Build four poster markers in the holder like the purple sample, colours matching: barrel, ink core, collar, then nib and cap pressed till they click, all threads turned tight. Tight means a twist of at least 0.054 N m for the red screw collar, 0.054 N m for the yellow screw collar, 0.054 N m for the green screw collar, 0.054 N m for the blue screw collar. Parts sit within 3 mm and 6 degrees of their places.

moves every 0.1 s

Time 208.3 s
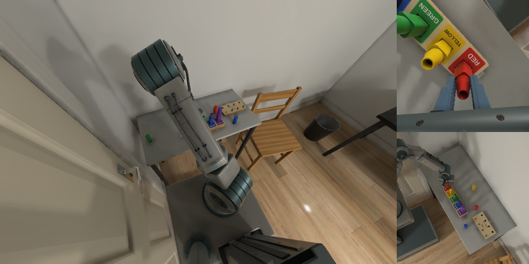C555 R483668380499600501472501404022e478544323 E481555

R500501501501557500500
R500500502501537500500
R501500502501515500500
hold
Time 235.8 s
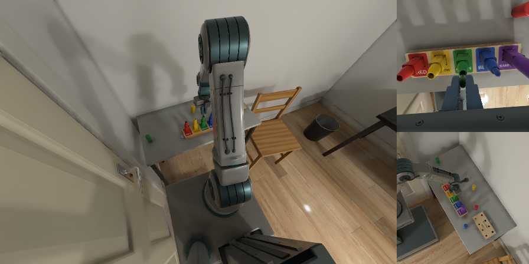C555 R510653391500600499592500539008e515534330 E481555

R500507500501500500500
R500510500
R500510500
R500507500
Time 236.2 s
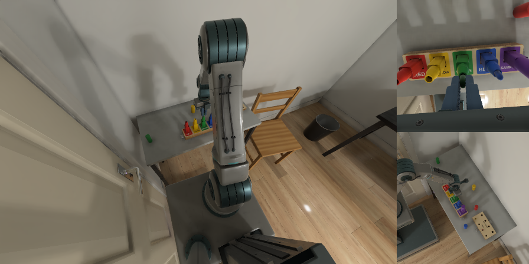C555 R510657391500600500592500539008e514535331 E481555

hold
hold
hold
R500503500
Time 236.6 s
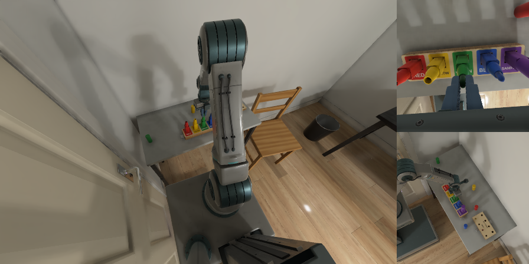C555 R510658391500600500592500539008e514536332 E481555

R500506500
R500509500
R500509500
R500510499
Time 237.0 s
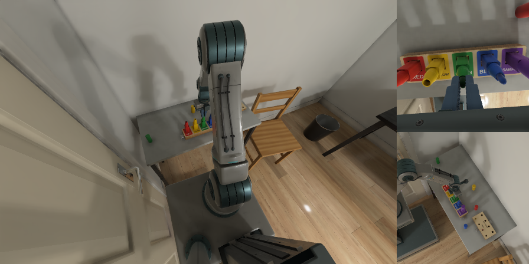C555 R510660392500600501592500539008e514536334 E481555

R500511499
R500511499
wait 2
R500504500
R500497500
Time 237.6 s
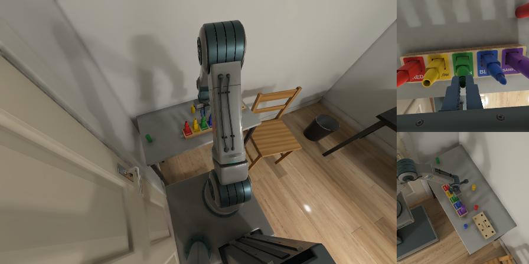C555 R510659391500600500592500539008e514536333 E481555

R500496500
R500496500
hold
hold
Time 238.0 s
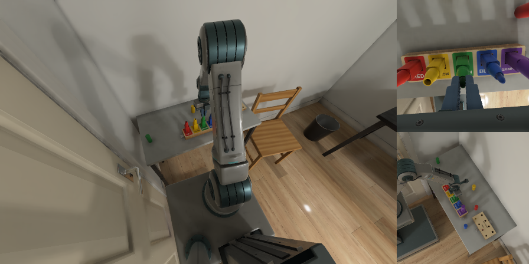C556 R510658391500600500592500539008e514536332 E481555

hold
R500502499
R501504499500500500514
hold
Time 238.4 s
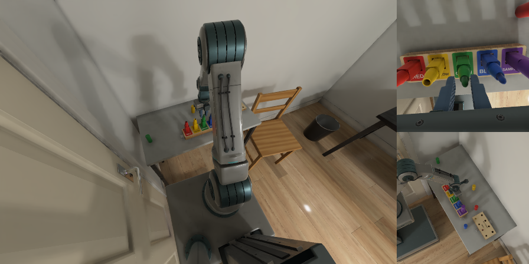C555 R510659391500600500592500539022e514536333 E481555

hold
hold
hold
hold
R500490500
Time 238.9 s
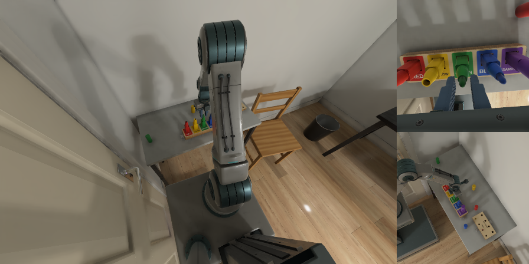C555 R510659391500600500592500539022e514536333 E481555

R501477501
R505462505
R513455510500500500504
R528465522
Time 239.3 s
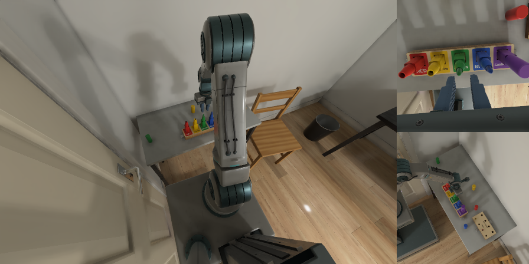C555 R512646393500600500592500539027e516532326 E481555

R542483532
R549503538
R550515538
R548522536
